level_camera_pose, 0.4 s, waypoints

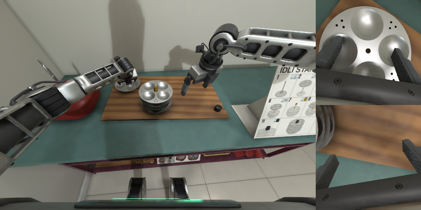R 163 311 356, -7 98 16, 91 0 42, 110. L -194 413 543, -24 80 55, 92 0 40, 84. Base. Head 0 50. Camera 453, 0 77 64, 100 0 0
R541578339493598516591500542110 L452603386476580555592500540084 B500500500 E500500

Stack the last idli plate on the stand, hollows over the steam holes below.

L450605377476580556592500540084
